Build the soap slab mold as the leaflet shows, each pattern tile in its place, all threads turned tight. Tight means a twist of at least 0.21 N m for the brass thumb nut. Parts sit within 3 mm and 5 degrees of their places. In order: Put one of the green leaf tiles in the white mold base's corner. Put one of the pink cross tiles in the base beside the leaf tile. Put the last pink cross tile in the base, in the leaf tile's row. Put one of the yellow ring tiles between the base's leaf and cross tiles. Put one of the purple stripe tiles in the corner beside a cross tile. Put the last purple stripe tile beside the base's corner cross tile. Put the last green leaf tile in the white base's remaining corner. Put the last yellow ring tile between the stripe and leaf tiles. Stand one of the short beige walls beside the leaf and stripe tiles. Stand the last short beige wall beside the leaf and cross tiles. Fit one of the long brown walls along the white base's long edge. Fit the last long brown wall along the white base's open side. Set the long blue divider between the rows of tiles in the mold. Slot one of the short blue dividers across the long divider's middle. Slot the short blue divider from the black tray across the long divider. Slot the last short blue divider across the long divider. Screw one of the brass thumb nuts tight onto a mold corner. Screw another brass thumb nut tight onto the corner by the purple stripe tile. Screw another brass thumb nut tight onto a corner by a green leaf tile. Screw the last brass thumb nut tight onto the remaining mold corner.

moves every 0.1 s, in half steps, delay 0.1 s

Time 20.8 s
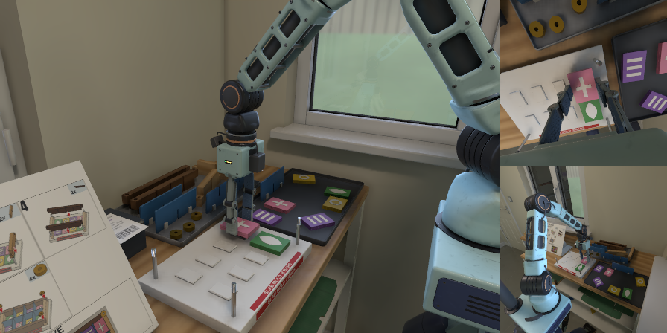C520 R496597427500600501551499586053e548467388

R501512501
R500512500
R500512500
R500510500
R500508500
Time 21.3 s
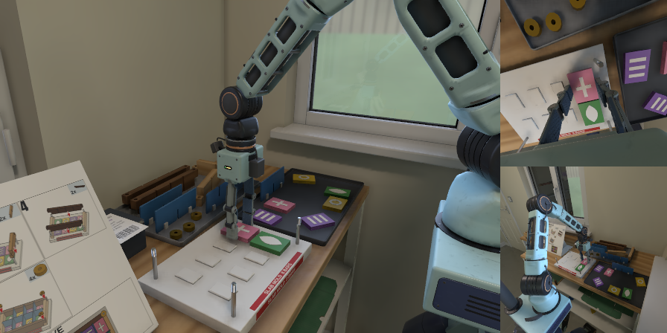C520 R496600427501600500552500585053e546469389

hold
hold
R500500500
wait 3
R500500500500500500510
R500500500500500500509
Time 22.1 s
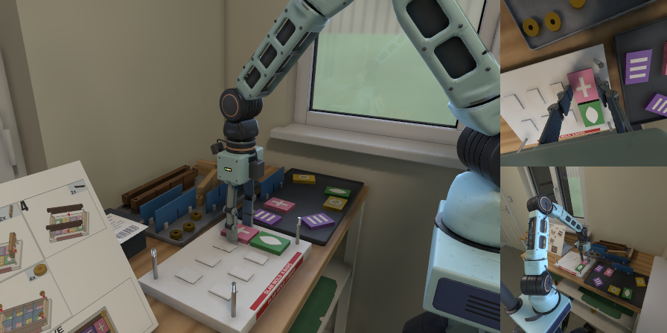C520 R496600427501600500552500585053e546469389

hold
hold
hold
hold
R501480501
R505464510
